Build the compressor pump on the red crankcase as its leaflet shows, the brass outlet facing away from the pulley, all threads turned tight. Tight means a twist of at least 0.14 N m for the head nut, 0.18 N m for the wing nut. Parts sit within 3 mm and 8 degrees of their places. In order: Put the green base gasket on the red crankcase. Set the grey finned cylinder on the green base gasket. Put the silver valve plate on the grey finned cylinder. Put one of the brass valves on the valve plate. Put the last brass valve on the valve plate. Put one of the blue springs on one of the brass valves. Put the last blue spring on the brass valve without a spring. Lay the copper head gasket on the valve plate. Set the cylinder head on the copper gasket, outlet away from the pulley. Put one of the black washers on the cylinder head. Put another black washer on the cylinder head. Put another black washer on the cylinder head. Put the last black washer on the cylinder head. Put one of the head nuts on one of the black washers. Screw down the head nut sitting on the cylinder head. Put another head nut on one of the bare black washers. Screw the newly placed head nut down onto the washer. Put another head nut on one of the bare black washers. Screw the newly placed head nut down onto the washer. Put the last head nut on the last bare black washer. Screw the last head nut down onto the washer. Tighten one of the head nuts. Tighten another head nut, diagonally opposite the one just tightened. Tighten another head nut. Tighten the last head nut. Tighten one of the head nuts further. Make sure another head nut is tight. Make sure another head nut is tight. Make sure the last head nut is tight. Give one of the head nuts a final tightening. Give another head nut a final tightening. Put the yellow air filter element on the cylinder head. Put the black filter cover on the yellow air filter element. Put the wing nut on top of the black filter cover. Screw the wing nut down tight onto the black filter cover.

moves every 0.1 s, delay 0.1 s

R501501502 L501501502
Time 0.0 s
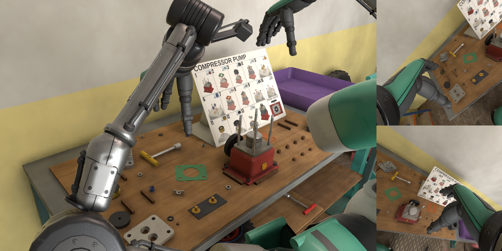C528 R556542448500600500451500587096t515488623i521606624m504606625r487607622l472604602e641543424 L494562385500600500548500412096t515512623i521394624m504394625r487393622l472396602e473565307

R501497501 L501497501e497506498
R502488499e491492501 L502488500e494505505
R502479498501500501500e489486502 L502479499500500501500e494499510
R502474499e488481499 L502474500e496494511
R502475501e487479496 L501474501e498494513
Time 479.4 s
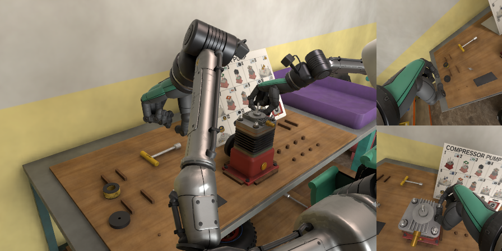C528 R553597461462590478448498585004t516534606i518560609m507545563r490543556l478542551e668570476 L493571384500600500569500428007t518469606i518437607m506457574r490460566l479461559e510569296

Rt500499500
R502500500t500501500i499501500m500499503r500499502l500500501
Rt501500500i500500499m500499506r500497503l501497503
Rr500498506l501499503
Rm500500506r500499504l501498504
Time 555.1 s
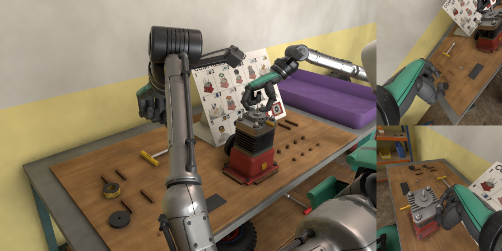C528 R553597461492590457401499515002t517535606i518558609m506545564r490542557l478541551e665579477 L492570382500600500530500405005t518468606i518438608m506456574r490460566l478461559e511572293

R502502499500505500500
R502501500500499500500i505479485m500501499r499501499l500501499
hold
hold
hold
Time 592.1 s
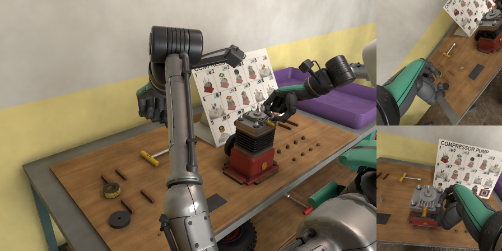C528 R562596450460590482456498590001t518535606i519559608m507543567r490541559l479541554e670573476 L492570383500600501530501405006t517468606i518438608m506456574r490460566l479461560e511571293

R502502500499505500500t503520487r500501498l500501498
R502502500500509500500
R502502500500512500500m500501499r500501498l500501499e476493503
R502502500500513500500
R502502500500513500500
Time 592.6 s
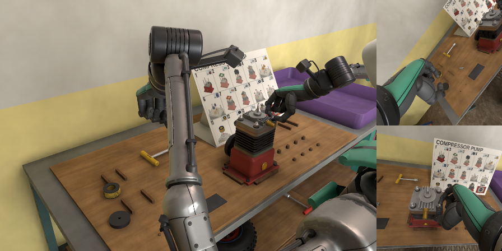C528 R562596450457590487468498595001t516535606i519559608m507544563r490543556l478542551e665571477 L492570383500600501530501405006t517468606i518438608m506456574r490460566l479461560e511572293

R503503500500512500500
R503503500500509500500
R503503500500507500500
R502501500500498500500
hold
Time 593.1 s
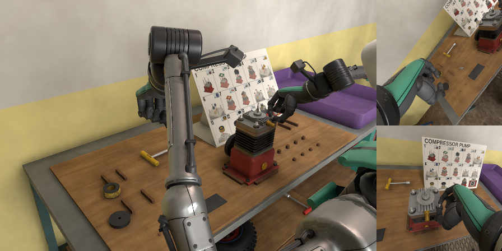C528 R562596450456589494483498598001t516535606i519559608m507544563r490543556l478542551e660570477 L492570383500600501530501405006t517468606i518438608m506456574r490460566l479461560e511572293

hold
hold
hold
R502501500500507501500t504517490i503483489m500501499l500500499
R502501500500514501500t504512493i503487492m500501498r499501498
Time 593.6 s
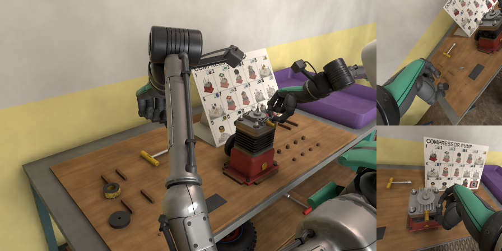C528 R562596450456589494482498598001t516535606i519558609m507545563r490543556l478542551e660570477 L492570383500600501530501405006t517468606i518438608m506456574r490460566l479461560e511572293

R502501499500518500500t504511494i502488493r499501499e466486498
R502501499500517500500t504513493i502486491e469480496
R502501500500511500500t505515491i503484489m500500501
Rt505517490i502482488
Rt506519488i503481486
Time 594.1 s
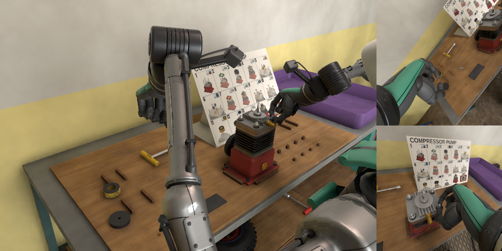C528 R562596450455589504503497600002t515535606i518558609m507545562r489544555l478542550e652565476 L492570383500600501530501405006t517468606i518438608m506456574r490460566l479461560e511572293

Rt506520488i504480486
hold
R502501500
hold
R502501500499502500500
R502501500499504500500e488492498
R502501500500505500500e485488496
R502501500500506500500e485487496
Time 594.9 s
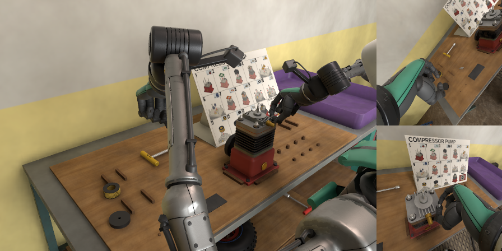C528 R562596450456590504506498600002t516535606i519558609m507545562r489544555l478542550e651563476 L492570383500600501530501405006t517468606i518438608m506456574r490460566l479461560e511572293

R502501500500505500500
hold
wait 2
Rt503511495i501489493
Rt500500499i500499500
Rt500499500i500501500
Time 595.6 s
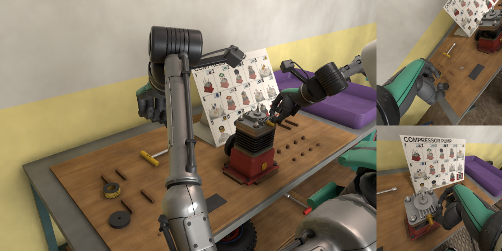C528 R562596450456590507510497599002t515535606i518559609m507545562r489544555l478542550e649561475 L492570383500600501530501405006t517468606i518438608m506456574r490460566l479461560e511572293

Rt501498500i501502500
Rt500497500i500503500
Rt500497501
Rt501499500i500502499m500499503r500499502l500499501
Rt501501500i499501499m500499506r500498506l501498505
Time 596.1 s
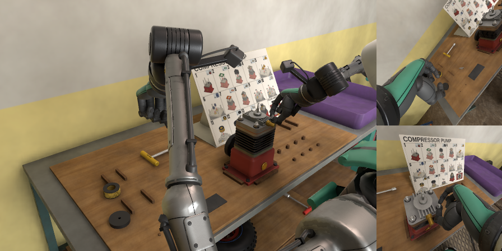C528 R562596450456590507511498599007t515531607i519561609m507545563r490544555l478542550e649561475 L492570383500600501530501405006t517468606i518438608m506456574r490460566l479461560e511572293

Rt501501500m500500506r500498504l501499504
Rt501501500m500500506r500498506l501499505
Rt501500500m500499505r500500504l501499504
Rm500499504l501499504
Rt501500500r500500502l500500502
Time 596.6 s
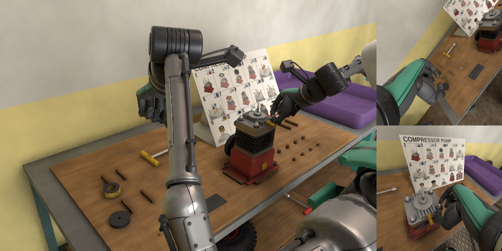C528 R562596450456590507511498599006t517532606i518562608m507544572r490541563l479539558e649561475 L492570383500600501530501405006t517468606i518438608m506456574r490460566l479461560e511572293

Ri500499500l500500501
Rt501500500
Rr500499501
R501498500e491493497
R501494500e492488496
R501488500t502500500e494481495
R502486500e496478493
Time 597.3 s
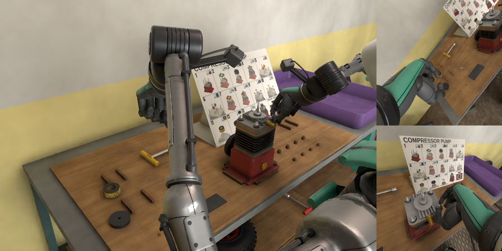C528 R562595450456590507511497599005t517533606i518562608m507543573r490540566l478539559e650558474 L492570383500600501530501405006t517468606i518438608m506456574r490460566l479461560e511572293

R502486500t501500500e496479493
R502491500t499500500m500500501e493486494
R502495500e493492497
hold
hold
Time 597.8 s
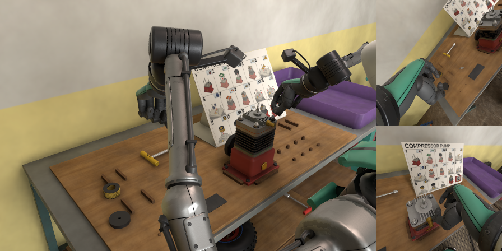C528 R562589450456590507511498599005t518533606i518562608m507543574r490540566l478539559e652551473 L492570383500600501530501405006t517468606i518438608m506456574r490460566l479461560e511571293

hold
hold
R501501501500498500500
R500501502500495500500
R499501504500490500500
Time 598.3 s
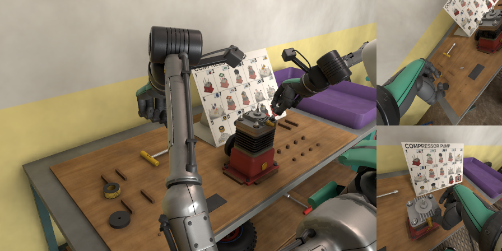C528 R562589450456590506509498600005t518533606i518562608m507543574r490540566l478539559e652552473 L492570383500600501530501405006t517468606i518438608m506456574r490460566l479461560e511571293

R498500505500486501500
R497500507500482501500
R497501508500480500500
R497501508500479500500
R496500508500480500500
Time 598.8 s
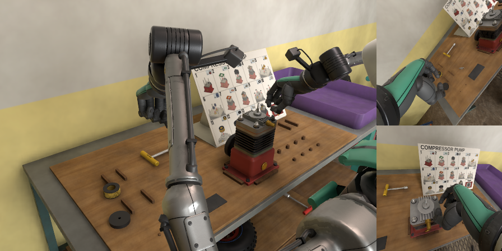C528 R559589453456590494481498598005t518533606i518562608m507543574r490540566l478539559e663558475 L492570383500600501530501405006t517468606i518438608m506456574r490460566l479461560e511571293

R496500508500480500500e511508502
R496501508500479500500e508506500
R496501508499479501500
R496500508499480501500
R496500508500480501500
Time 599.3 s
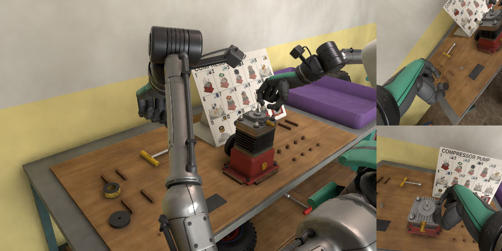C528 R557589456462590478447499585005t518533606i518562608m507543574r490540566l478539559e672563475 L492570383500600501530501405006t517468606i518438608m506456574r490460566l479461560e511572293

R495501507500480500500
R495501507500479500500
R495501507500480500500
R496501508500481501500
R496501506500483501500
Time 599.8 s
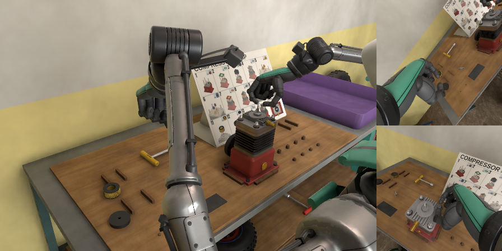C528 R554590459472590466421499562005t518533606i518562608m507543574r490540566l478539559e672567475 L492570383500600501530501405006t517468606i518438608m506456574r490460566l479461560e511572293

R498506504500488500500
R500511502501494500500
R502509501
hold
hold
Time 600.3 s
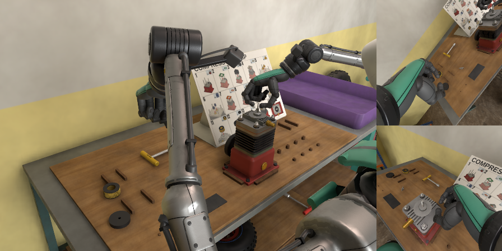C528 R552592461477590463413499549005t518533606i518562608m507543574r490540566l478539559e671569476 L492570383500600501530501405006t517468606i518438608m506456574r490460566l479461560e511572293

hold
hold
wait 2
R502505500
R502509501500499500500e493498501
R502512501
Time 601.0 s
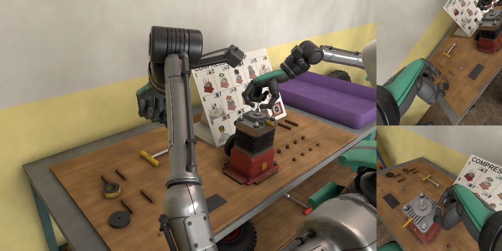C528 R553594461478590462413499549005t518533606i518562608m507543574r490540566l478539559e672569476 L492570383500600501530501405006t517468606i518438608m506456574r490460566l479461560e511571293

R502510501
hold
R502503500
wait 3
Rt500504500i501495500
hold
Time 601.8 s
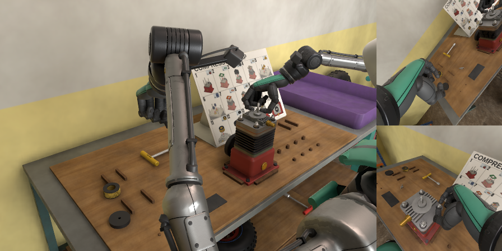C528 R553597461478590462413499549005t518533606i518561608m507543574r490540566l478539559e672570475 L492570383500600501530501405006t517468606i518438608m506456574r490460566l479461560e512571293

Rt500499500i501495500
Rt500500499i500499499
Rt500501499i500498498m500500498r500501498l500500499
Rm500500497l500500498
Rm500500497r500500497
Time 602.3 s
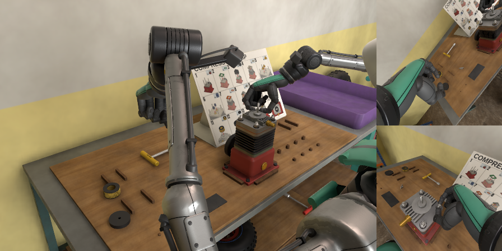C528 R553597461478590462413499549002t518534606i519558608m507544573r490541564l478539558e672570475 L492570383500600501530501405006t517468606i518438608m506456574r490460566l479461560e512571293

Rm500500497r500500498l501501498
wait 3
R502501500
R502502500
hold
hold
R502502500
hold
hold
Rt500506498i501493497r500500499
Rt501513494i502487493m500500499r500501498l500500499
Rt502520489i504481488m500500497r500501497l500500498
Rt502520488i504481487l500500498 L502500500
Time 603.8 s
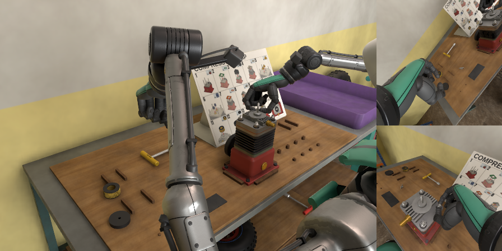C528 R553597461478590462413499549001t518534606i518558608m507544568r490541560l479540555e672570475 L492570383500600501530501405006t517468606i518438608m506456574r490460566l479461560e512571293

Ri504480487m500500497r500501497l500501498
R502503500499501500500t502520488m500500497l500501498
R502502499499505500500r500501498l500501498
R502502499500509500500
R502503499500512500500m500501499r500501498l500500499
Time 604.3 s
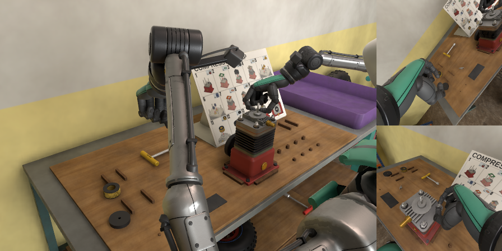C528 R553597461475590464416499554001t518535606i519558609m507544564r490543557l478542552e673569475 L492570383500600501530501405006t517468606i518438608m506456574r490460566l479461560e512571293

R502503499500512500500
R502503499500508500500
hold
hold
R502503500499502500500
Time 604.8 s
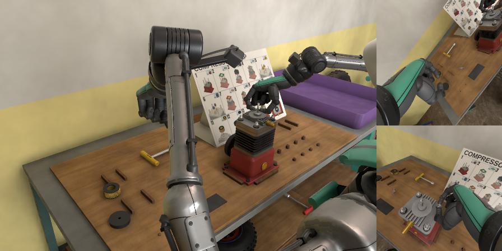C528 R553597461471590467422498563002t517535606i519558609m507545563r490543556l478541551e673569475 L492570383500600501530501405006t517468606i518438608m506456574r490460566l479461560e512571293

R502503500499505500500
R502503500500506500500
R502503500500506500500t504520488i504480485m500501499
hold
hold
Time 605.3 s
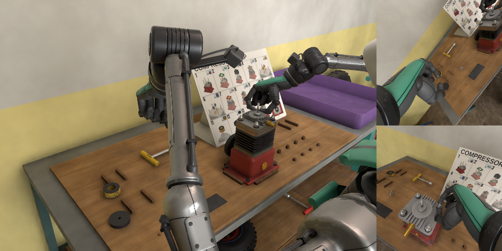C528 R553596461468590469427498569002t515535606i518559609m507545563r490543556l478541551e673568475 L492570382500600501530501405006t517468606i518438608m506456574r490460566l479461560e512571293

hold
hold
R502504500500503499500
R502504500500505499500
R502504500500507500500
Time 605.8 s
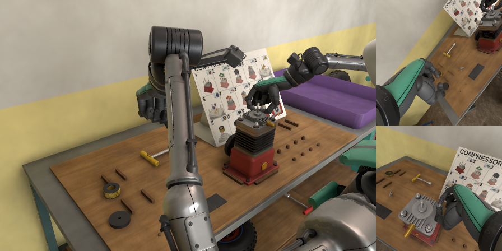C528 R553597461468590470429498571002t515535606i518558609m507546563r490543556l478541551e672568475 L492570383500600501530501405006t517468606i518438608m506456574r490460566l479461560e512571293

R502504500499506500500
R502504500499504500500
hold
hold
R502501500500500500500t507520489
hold
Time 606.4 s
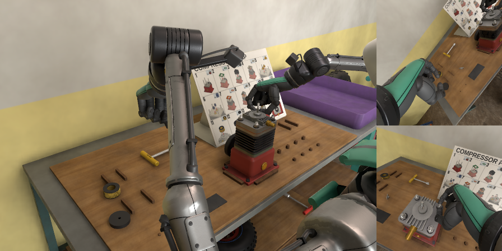C528 R553596461466590471433498574002t515535606i518559609m507546563r490543556l478541551e672568475 L492570383500600501530501405006t517468606i518438608m506456574r490460566l479461560e512571293

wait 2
Rt506517491i504482487
Rt503507497i502492496
Rt500499500i500501500
hold
Rt499498500i499502500
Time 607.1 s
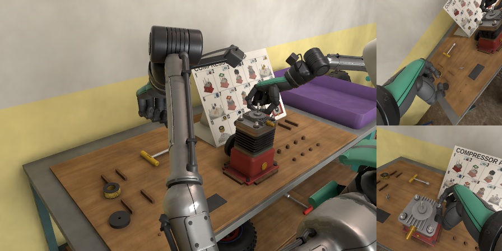C528 R553596461466590471433498574003t515535606i519559609m507546563r490543556l478541551e672568475 L492570383500600501530501405006t517468606i518438608m506456574r490460566l479461560e512571293

Rt500497500i499503500
Rt500497500
hold
Rt501501500i500501499m500499504r500498504l500500501
Rt502501501m500499506r500499503l501498505
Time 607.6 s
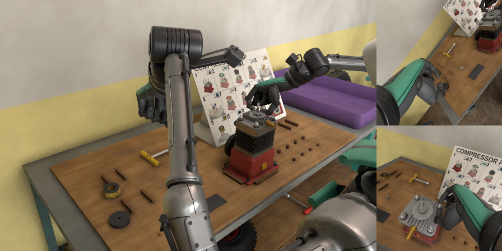C528 R553597461466590471433498574008t515531606i518562609m507545563r490543556l478541551e672568475 L492570383500600501530501405006t517468606i518438608m506456574r490460566l479461560e512571293

Ri500500499m500500506r500498507l500499504
Rm500500506
Rt501500500m499499505r500500504l501499503
Ri500499500m499500502r500500502
Rm500500502r500500502l501499503
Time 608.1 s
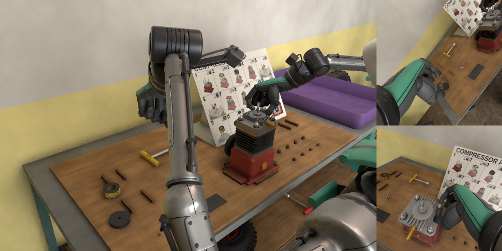C528 R553597461466590471433498574006t517532607i518562608m506544572r490541564l478539557e672568475 L492570383500600501530501405006t517468606i518438608m506456574r490460566l479461560e512571293

Rm500500502
R502500500
R502498500500501500500
R502495501500501499500
R502489500r500499501
R502485500
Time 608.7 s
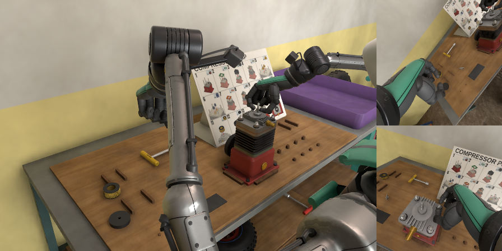C528 R553594461467590472434499575006t517532607i518562608m506544574r490540566l479539559e671567475 L492570383500600501530501405006t517468606i518438608m506456574r490460566l479461560e512571293

R502487500
R502492500
hold
hold
hold
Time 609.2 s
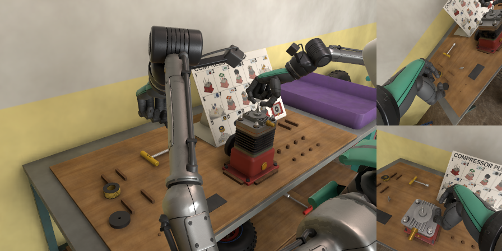C528 R553590461467590472433499575006t517532607i518562608m506544574r490540566l479539559e671566475 L492570383500600501530501405006t517468606i518438608m506456574r490460566l479461560e512571293

R507499502501499500500 L506502505500499499500
R514497505501498499500 L510504512501498498500
R526494510503497497500 L519507524502496496500
R536491515504496496500 L526509534503494495500
R544489518505494495500 L531512542504492493500
R549487520506493494500e527497490 L534513546504491492500
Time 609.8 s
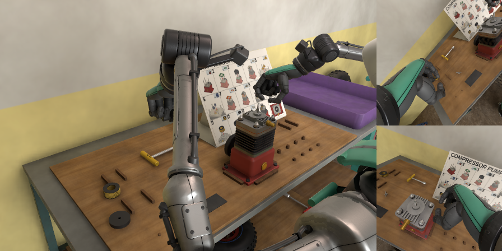C528 R564587466472592474430498571006t517532606i518562608m506544574r490540566l479539559e682567472 L499573393506600504537501407006t517468606i518438608m506456574r490460566l479461560e508570299

R550487521507493493500 L535514547504491492500
R551486521507494493500 L535514547504492492500
R551487521506493493500 L535514547505492492500
R551487521506493494500 L534514547506491493500e491495533
R551487521507493494500 L535514547506491493500
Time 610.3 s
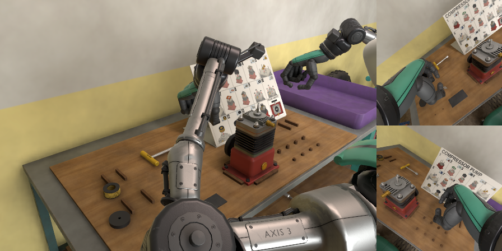C528 R589580477485597483422499562006t517532606i518562608m506544574r490540566l479539559e699568464 L517580417519597512550501414006t517468606i518438608m506456574r490460566l479461560e501567317

R551487520508493494500 L535514547506491493500
R551487520507493494500 L535514547506491493500
R550487521507494494500 L534515546506491493500
R547488519506494495500 L533514544506492493500e500502537
R542490516506495495500 L529513538506493494500e502502531
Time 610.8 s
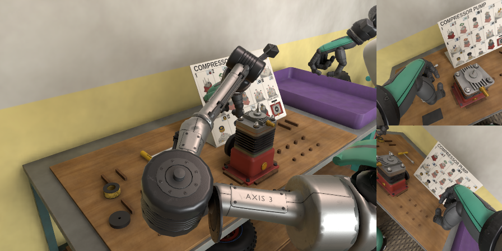C528 R614573488495600494415499553006t517532606i518562608m506544574r490540566l479539559e710571455 L534587441529593525563501422006t517468606i518438608m506456574r490460566l479461560e499566340

R531493512504496496500 L519513525504495497500
R520495507503497498500 L510514512
R510499503 L503510504501499499500
hold
R502502500500500499500
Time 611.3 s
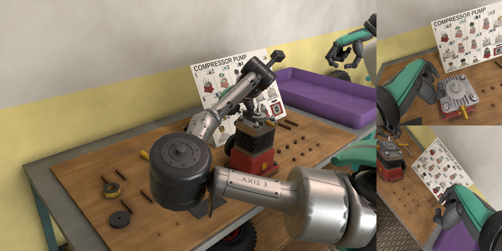C528 R625570492499600500412499548006t517532606i518562608m506544574r490540566l479539559e712572453 L541593451532590530568501426006t518468606i518438608m506456574r490460566l479461560e500567347

hold
hold
hold
hold
L502505499500500501500
L503509498
